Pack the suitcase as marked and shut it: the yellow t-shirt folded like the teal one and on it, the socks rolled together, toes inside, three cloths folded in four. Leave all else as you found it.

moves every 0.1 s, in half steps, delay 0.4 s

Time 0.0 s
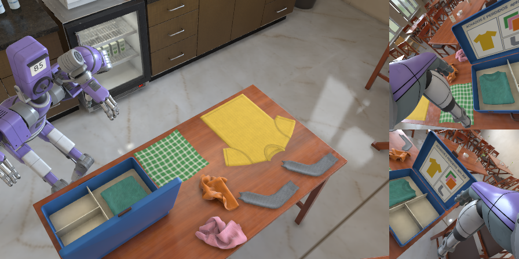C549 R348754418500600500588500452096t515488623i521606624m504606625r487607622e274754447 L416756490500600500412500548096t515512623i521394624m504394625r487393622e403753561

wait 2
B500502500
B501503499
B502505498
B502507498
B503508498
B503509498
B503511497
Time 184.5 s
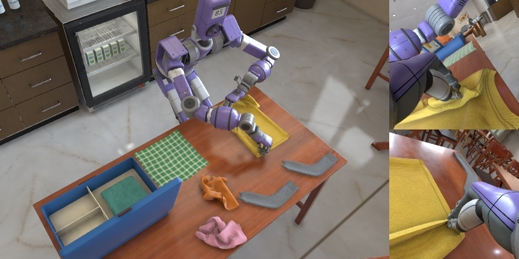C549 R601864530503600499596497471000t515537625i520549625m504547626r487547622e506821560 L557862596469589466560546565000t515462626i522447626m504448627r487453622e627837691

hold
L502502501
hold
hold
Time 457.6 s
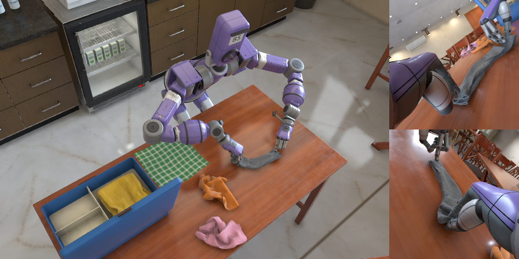C549 R564862514504600498593496465000t514538625i521552626m503551627r487547622e466811510 L617861527481584449530554579000t521457580i518455623m506457574r490460566e650820641

hold
Li499498500
hold
hold
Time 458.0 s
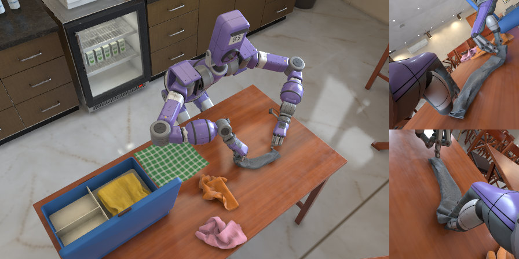C549 R566860513493600502593508465000t514538625i521552626m503551627r487547622e472810507 L611857528480582447529557577000t521457580i518454624m506457574r490460566e650820641

R502500501501500503500 L492500503i500498501
R505500498503500508500 L480498507498500499500i500498501
R510500496504500510500 L468498509
R516502493506500513500 L459498510
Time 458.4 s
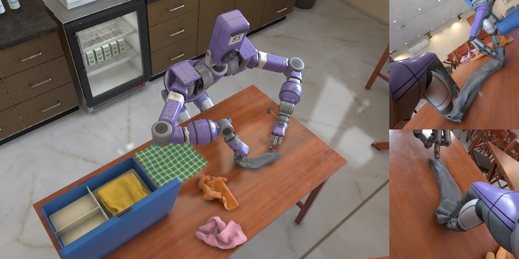C549 R567859513492600503593509465000t514538625i521552626m503551627r487547622e473810507 L610857528480582447529557577000t521456580i518454624m506457574r490460566e650821642

R517502494505500515500 L456498508499500502500
R517502494504500517500 L457498506497500501500
R518504492506500517500 L456500502
R518504492507500516500 L460500497497500501500
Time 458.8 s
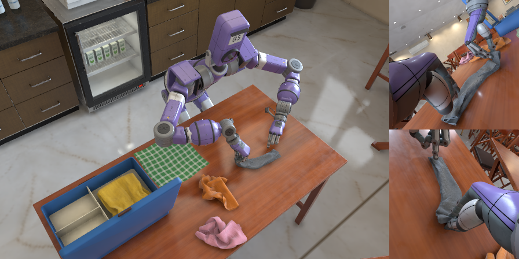C549 R568859512486599506593515465000t514538625i521552626m503551626r487547622e479810505 L605857529480582446529558576000t521456580i518453624m506457574r490460566e648827643

R518504492507500516500 L458502492
R518504492506500517500 L459502490496500500500
R518506492506500517500 L461504489496500500500
R516508492505500515500 L464506488497500503500
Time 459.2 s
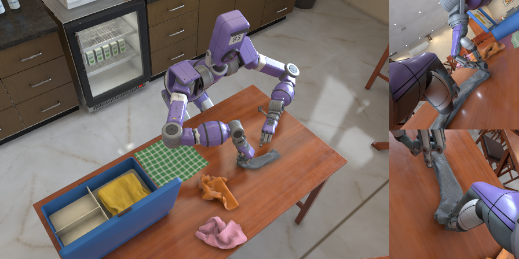C549 R572860511474596510590528466000t514538625i521552626m503550626r487547622e489809504 L596856530480581445528559576000t521456580i518452624m506457574r490460566e645836641

R514510493504500512500 L468504487
R510510496503500508500 L473506487
R508508497 L479504489
R505508498501500503500 L484504491
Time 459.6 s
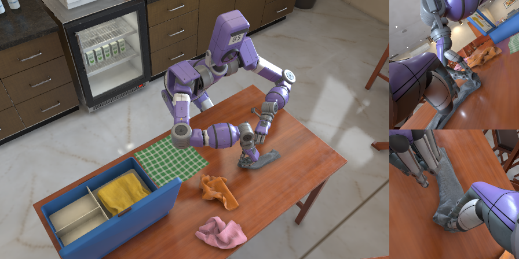C549 R575861509462591514585541468000t514538625i521552626m503550626r487547622e499809503 L587857528479579443528561574000t521456580i518452624m506457574r490460566e641844637

R503506499 L491502494
hold
hold
L500500500
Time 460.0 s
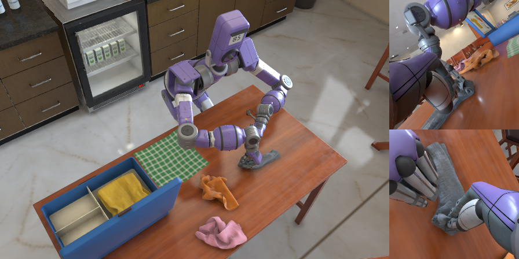C549 R577863508457589516583546469000t514538625i521552626m503550626r487547622e503809504 L581858525478579442527562574000t521456580i518452624m506457574r490460566e638848633

hold
hold
hold
hold
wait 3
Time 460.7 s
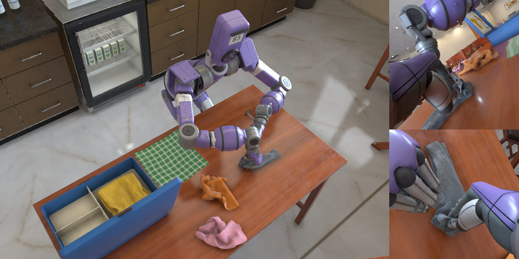C549 R577863508456588517583547469000t514538625i521552626m503550626r487547622e503809504 L581858525478579442527562574000t521456580i518452624m506457574r490460566e637848632

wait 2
L495500491
L490502483497500501500
L485502479496500500500
L483504478496500500500
L487508480497500501500
L491510485
L495514491
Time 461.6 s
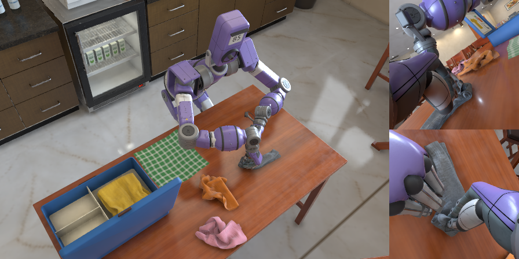C549 R577863508456588517583547469000t514538625i521552626m503550626r487547622e503809504 L579858522478578441527563573000t521456580i518452624m506457574r490460566e635850630

L498518495
L497520497
L499518497
L500514500
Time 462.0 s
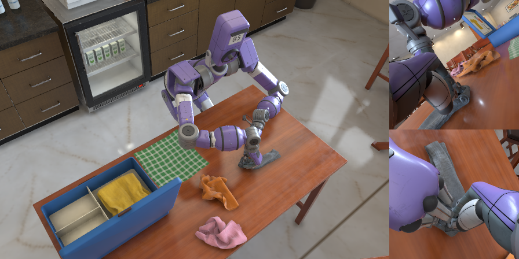C549 R577863508456588516583547469000t514538625i521552626m503550626r487547622e503809504 L576860518478577440527564572000t521456580i518452624m506457574r490460566e633853627

L500510500
hold
hold
Li499500500
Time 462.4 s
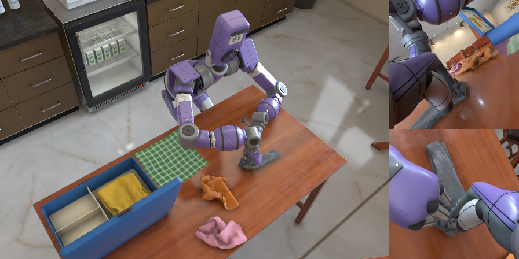C549 R577863508456588516583547469000t514538625i521552626m503550626r487547622e503809504 L576864518477577440527564572000t521456580i518452624m506457574r490460566e632855627

hold
Le505492498
Le520476493
Le530460489
Le532452485
Le528452483
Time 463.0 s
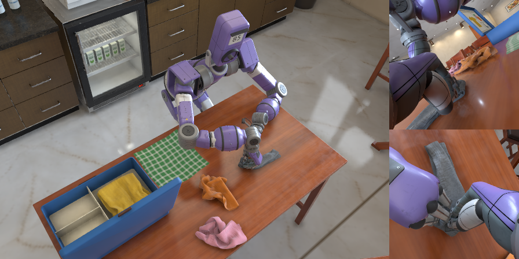C549 R577863508456588516583547469000t514538625i521552626m503550626r487547622e503809504 L576865518478577440527564572000t521456580i517452625m506457574r490460566e631855627

L500502500e526452483
Le523452481
Le520452482
Le518452481
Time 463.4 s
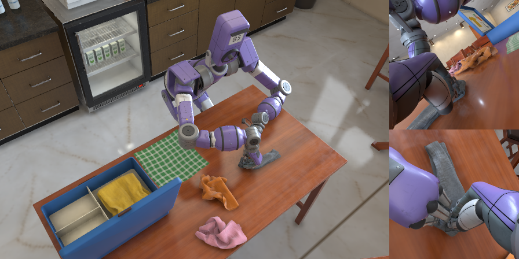C549 R577863508456588516583547469000t514538625i521552626m503550626r487547622e503809504 L576865518478577440527564572000t521456580i517452625m506457574r490460566e637847625

Le515450478
Le513452477
hold
hold
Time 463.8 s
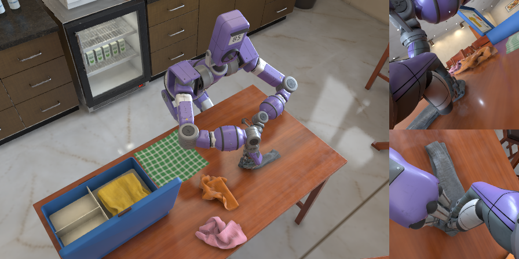C549 R577863508456588516583547469000t514538625i521552626m503550626r487547622e503809504 L576865518478577440527564572000t521456580i517452625m506457574r490460566e642837621

hold
hold
R501500498499500493500t502514495i500492497m501496497r500502500
R501500496498502484500t501502498i501503500m500507499r499511501
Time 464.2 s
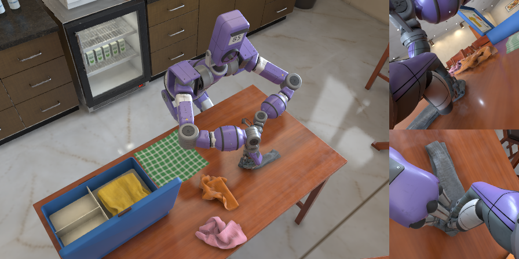C549 R577863508456588517583547469000t514538625i521552626m503550626r487547622e503809504 L576865517478577440527564572000t521456580i517452625m506457574r490460566e644829617

R500502496496502477500t501487499i501520501m500516500r499521501e460502499
R500502496495502474500t500480500i500523500m500519500r500522500
R501498496496502477500t500479500i499520499m501514499
R503498497497502481500t500489499i499511498m501512499r501509499
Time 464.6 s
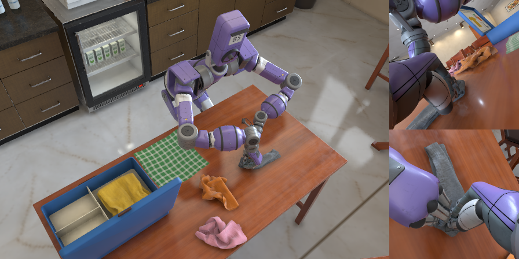C549 R578863508460590516585543469000t514538625i521552626m504551626r487548622e502809503 L576865517478577440527564572000t521456580i517452625m506457574r490460566e644828617

R505498498497500486500t500497500i499507499m500507500r501506500
R505498498497500486500i500502500
R506496496497500486500i500499500
R503494497497502486500
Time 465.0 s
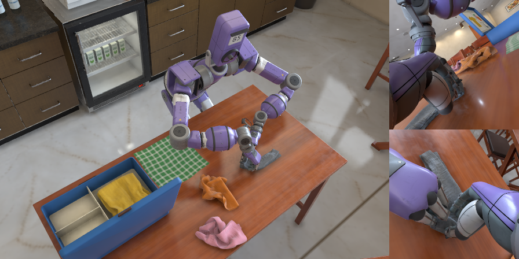C549 R579863507478597513590526466040t515518624i521575625m504571625r487572622e492811504 L576865517478577440527564572000t521456580i517452625m506457574r490460566e644829617

R503490499498502484500
R501486498497500481500
R499480497495500481500
R498478499495500481500
